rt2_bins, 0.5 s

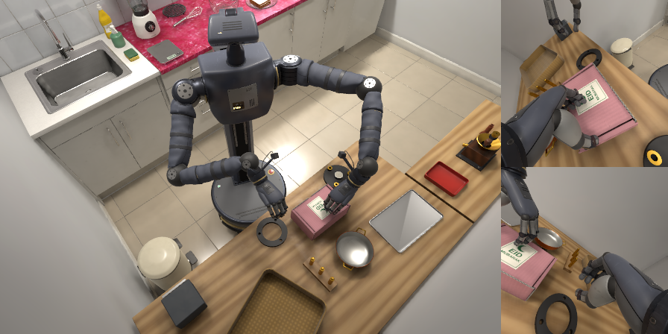R 575 7 173, 29 11 -95, 89 34 31, 18, tips 15 30 124, 21 63 125, 4 63 125, -12 64 121, -27 65 109. L 570 252 101, -12 7 -99, -35 93 10, 71, tips 15 -4 124, 21 -89 126, 4 -91 125, -13 -90 122, -28 -91 109. Base. Camera 1057 -191 1220, -56 12 -82, 28 96 -5

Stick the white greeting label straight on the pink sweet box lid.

0 128 128 128 128 128 128 207 128 128 128 128 128 128 128 128 128 128 128 128 128 128 128 136 109 122 128 128 128 68 128 128 128 128 128 128 128 129 128 128 128 128 128 128 128 128 128 128
